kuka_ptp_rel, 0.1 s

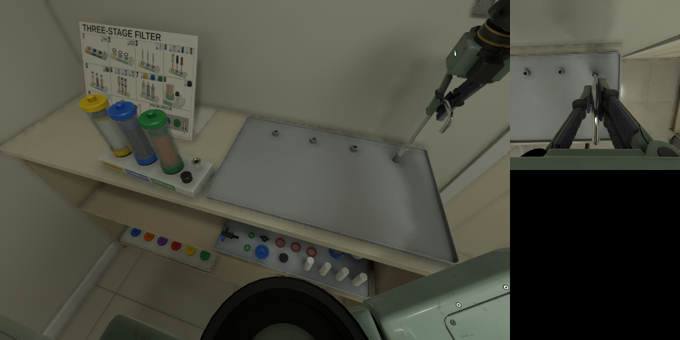R joints 64 106 -68 74 -82 105 17, 769 -239 1046, 17 0 -99, -3 -100 -1, 9. Torso joints 602. Base. Head 18 49. Camera 230 24 1328, 62 20 -75, 31 -95 0

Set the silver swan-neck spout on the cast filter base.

PTP_REL {A1 -0.54, A2 1.11, A3 0.40, A4 -1.48, A5 0.47, A6 0.83, A7 -0.49}
GRIP(0.0)
